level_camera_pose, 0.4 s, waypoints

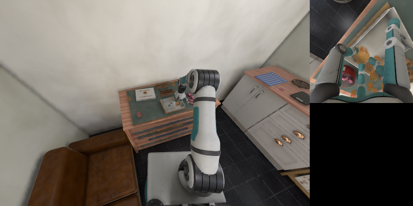R 230 784 658, 0 100 0, -13 0 99, 36, tips 0 -25 146, 95 -31 143, 16 22 146, -16 22 146, -89 -29 145. Base. Camera 899, 0 77 64, 100 0 0
R557696414500600500487500599036t500500500i500500500m500500500r500500500l500500500 B500500500

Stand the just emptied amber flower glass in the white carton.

R557704415501600500487500599022t500515493i504499497m492489494r509489494
